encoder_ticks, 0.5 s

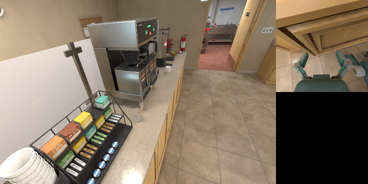R joints -85 58 100 -77 54 153, 222 492 725, 79 -3 -62, -3 -100 1, 70. Base. Camera -2083 2449 1800, 53 -64 -55, -80 -59 -9
1082,2705,3191,1177,2661,3786,70,0,0,2048

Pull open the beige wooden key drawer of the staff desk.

1043,2697,3220,1208,2675,3814,70,0,0,2048
